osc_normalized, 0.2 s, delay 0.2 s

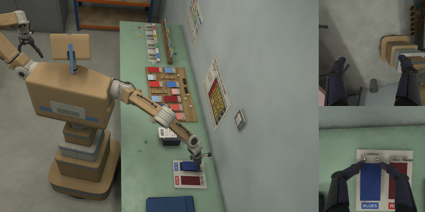R -147 -805 50, 6 -36 -93, -99 -17 0, 37, tips 0 -28 146, 0 26 147. L 288 413 235, 0 0 -100, 0 -100 0, 126, tips 0 75 146, 0 -74 147. Base. Camera -915 -454 1528, 62 -2 -79, 16 -98 15

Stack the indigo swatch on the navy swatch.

[0.000, 0.001, -0.032, 0.000, 0.000, 0.000, 0.65, 0.000, 0.000, 0.000, 0.000, 0.000, 0.000, 0.000, 0.000, 0.000, 0.000, 0.000, 0.000, -1.00, 0.000, 0.000, 0.000, 0.000, 0.000, 0.000, 0.000, 0.000, 0.000]
